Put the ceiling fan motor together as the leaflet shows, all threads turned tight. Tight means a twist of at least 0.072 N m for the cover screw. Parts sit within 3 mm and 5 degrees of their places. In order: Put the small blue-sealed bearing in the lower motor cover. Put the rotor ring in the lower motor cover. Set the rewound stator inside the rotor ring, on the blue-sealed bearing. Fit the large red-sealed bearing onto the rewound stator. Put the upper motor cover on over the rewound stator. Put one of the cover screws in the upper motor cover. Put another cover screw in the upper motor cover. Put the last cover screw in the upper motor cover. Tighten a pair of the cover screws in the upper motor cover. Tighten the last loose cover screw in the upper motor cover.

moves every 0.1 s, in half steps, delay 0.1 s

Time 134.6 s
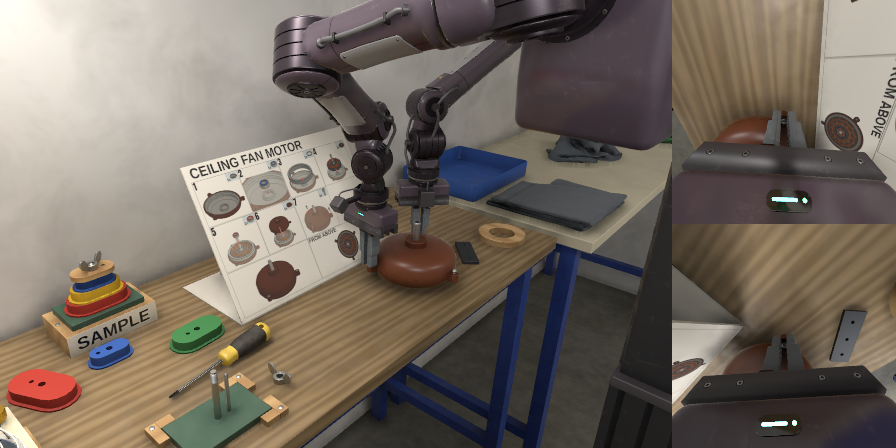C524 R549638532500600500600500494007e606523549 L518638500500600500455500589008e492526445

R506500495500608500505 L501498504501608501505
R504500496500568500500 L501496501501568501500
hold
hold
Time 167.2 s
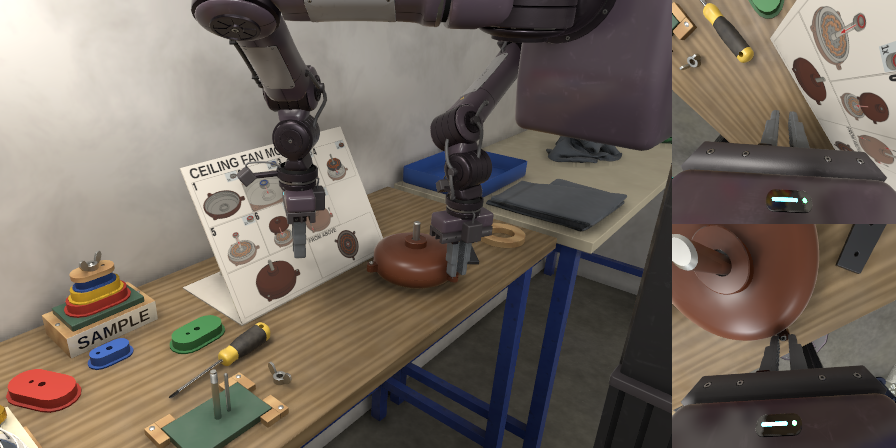C524 R561638489500600500593500538013e599533543 L484618471500600500485500599013e474506411

R506498500500408500500
R505498503500388500500
R505498503500392500487e469460498
R504500502499434501500
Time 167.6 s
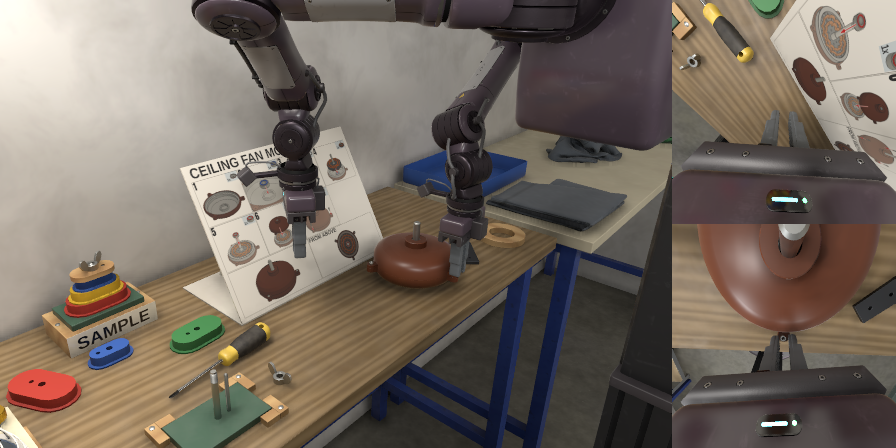C524 R562638490500600500541500591008e594526543 L484618471500600500485500599013e474506411

R503500500499486501500
R503500497500546500500
R500500494500592500500
R499500496500614500500
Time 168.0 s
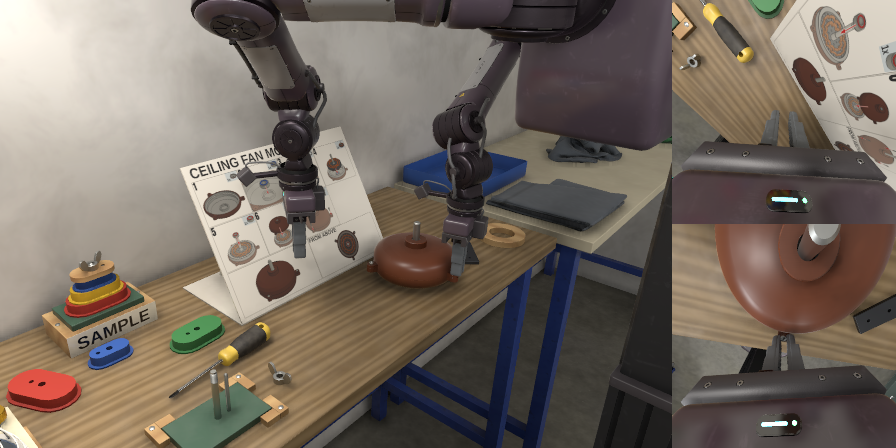C524 R562638489500600500563500578008e596529543 L484618471500600500485500599013e474506411

R499500496500610500510
R500500497500568500505e513518499
hold
hold
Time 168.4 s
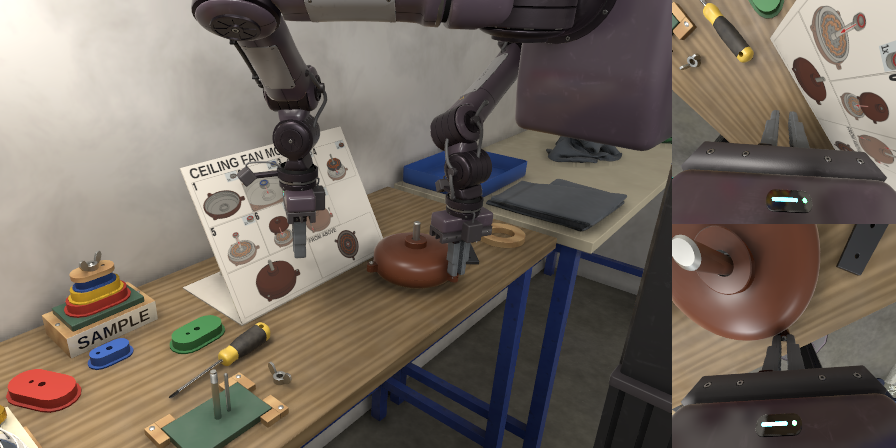C524 R561638489500600500593500535008e599533543 L484618471500600500485500599013e474506410

R503498500500490500500
R504498502500450500500
R506498500500408500500
R505500503500388500500e472462501
